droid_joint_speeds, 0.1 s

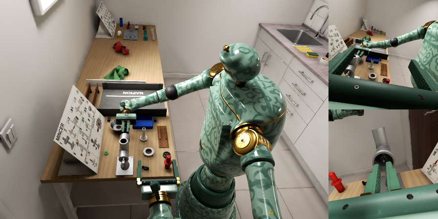R joints 52 21 -46 44 -71 96 -133, 550 -81 941, -5 100 1, 100 5 -1, 13. L joints 41 85 -43 105 -26 81 -121, 397 281 1163, 6 -100 0, -100 -6 0, 110. Torso joints 347. Base. Camera 439 743 1811, -8 -76 -65, -100 3 8

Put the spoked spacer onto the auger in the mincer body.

[-0.07, 0.27, 0.04, 0.73, -0.05, -0.46, 0.66, 0.52, -0.01, 0.01, 0.00, 0.01, 0.01, 0.00, -0.01, 0.00, 0.000, 0.000, 0.000, 0.00]
